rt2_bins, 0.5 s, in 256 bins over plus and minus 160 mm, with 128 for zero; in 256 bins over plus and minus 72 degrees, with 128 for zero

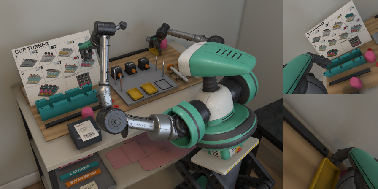R 776 -339 30, -2 -18 -98, 98 -22 2, 78, tips 15 1 124, 24 94 125, 7 95 125, -10 40 66, -21 39 60. L 458 347 368, 0 0 -100, -100 0 0, 96, tips 15 12 123, 24 -105 124, 6 -106 125, -10 -40 66, -21 -39 59. Base. Camera -501 979 1064, 58 -54 -61, -69 -73 -1

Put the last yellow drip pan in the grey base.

0 128 128 128 128 128 128 94 128 139 128 128 126 128 127 122 128 128 128 126 128 129 125 128 128 128 128 128 128 0 128 128 128 128 128 128 128 128 128 128 128 128 128 128 128 128 128 128
